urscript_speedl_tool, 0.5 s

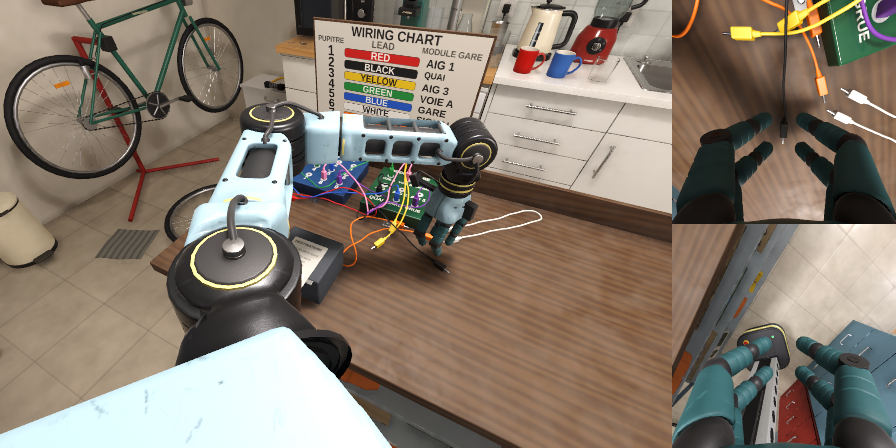R 429 336 -205, 0 100 0, 18 0 -98, 25, tips 19 -20 131, 19 20 131, -19 20 131, -19 -20 131. L 208 465 439, -1 100 0, 75 1 66, 24, tips 19 20 131, 19 -20 131, -19 -20 131, -19 20 131. Base. Head 66 44. Camera 531, 0 69 72, 100 0 0

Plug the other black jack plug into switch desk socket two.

speedl(in_tool([0.000, 0.000, 0.000, 0.00, 0.00, 0.00]), a=5) # right
rq_move(199) # right
set_thumb([0.000, 0.000, 0.000]) # right
set_index([0.000, 0.000, 0.000]) # right
set_middle([0.000, 0.000, 0.000]) # right
set_ring([0.000, 0.000, 0.000]) # right
speedl(in_tool([0.001, 0.001, 0.009, 0.00, 0.00, 0.00]), a=5) # left
rq_move(200) # left
set_thumb([0.000, 0.000, 0.000]) # left
set_index([0.000, 0.000, 0.000]) # left
set_middle([0.000, 0.000, 0.000]) # left
set_ring([0.000, 0.000, 0.000]) # left
set_base([0.000, 0.000, 0.000])
set_head([0.00, 0.00])
